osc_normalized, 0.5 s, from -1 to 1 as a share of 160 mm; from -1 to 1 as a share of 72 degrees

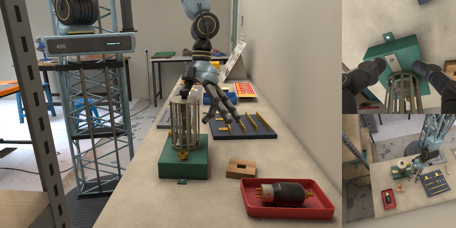R 499 421 109, 19 -15 -97, 59 81 -1, 41, tips 0 -33 175, 30 124 157, 0 32 178, -30 117 164. Base. Camera 1281 264 380, -95 9 -31, 11 99 -5

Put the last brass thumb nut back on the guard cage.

[-0.003, -0.393, -0.027, 0.014, 0.034, 0.470, 0.45, 0.000, 0.000, 0.000, 0.000, 0.000, 0.000, 0.000, 0.000, 0.000, 0.000, 0.017, -0.010, 0.000, 0.000, 0.000]
